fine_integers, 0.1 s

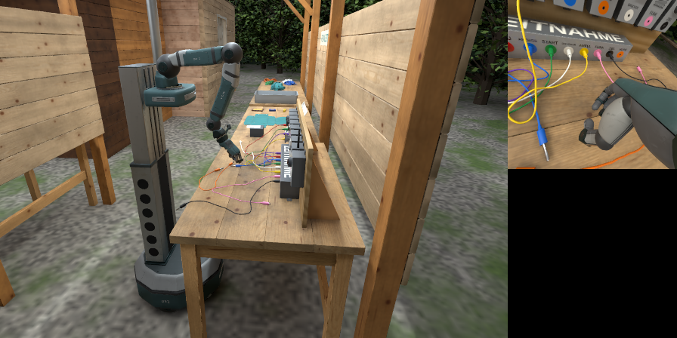R 394 -26 911, 8 37 -93, 74 -64 -19, 11, tips 17 28 107, 18 66 108, 7 43 74. Base. Camera 622 -1512 1509, -8 92 -39, 100 9 1
39395,-2608,91074,-25729,-11269,-3200,1137,1716,2817,10654,1752,6576,10766,652,4332,7394,0,0,0

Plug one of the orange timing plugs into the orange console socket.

36283,2331,89166,-24576,-15371,-3139,1147,1701,2798,10655,1704,6529,10750,651,4334,7406,-2,0,0
